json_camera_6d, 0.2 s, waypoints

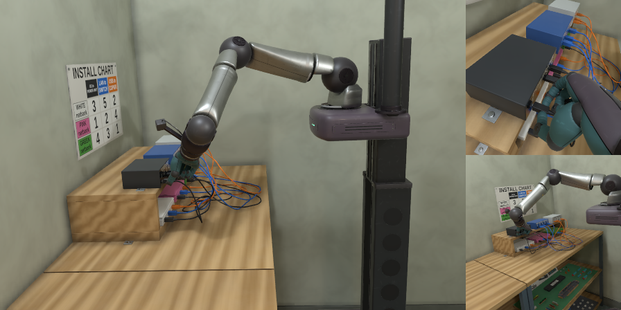R -186 86 1247, -44 87 20, 0 -22 98, 1, tips 18 35 106, 18 57 107, 7 44 71, -10 40 63, -21 40 57. Base. Camera 496, -5 -97 -22
{"arm": {"position": [-0.186, 0.086, 1.247], "rotation": [-0.897, -0.431, -0.096, 0.002, -0.221, 0.975], "gripper": 0.001, "thumb": [0.018, 0.035, 0.106], "index": [0.018, 0.057, 0.107], "middle": [0.007, 0.044, 0.071], "ring": [-0.010, 0.040, 0.063], "little": [-0.021, 0.040, 0.057]}, "base": [0.000, 0.000, 0.000]}

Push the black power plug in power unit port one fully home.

{"arm": {"position": [-0.186, 0.086, 1.246], "rotation": [-0.897, -0.433, -0.088, 0.012, -0.223, 0.975], "gripper": 0.000, "thumb": [0.022, 0.063, 0.085], "index": [0.025, 0.030, 0.085], "middle": [0.007, 0.044, 0.068], "ring": [-0.010, 0.040, 0.060], "little": [-0.020, 0.041, 0.055]}, "base": [0.000, 0.000, 0.000]}
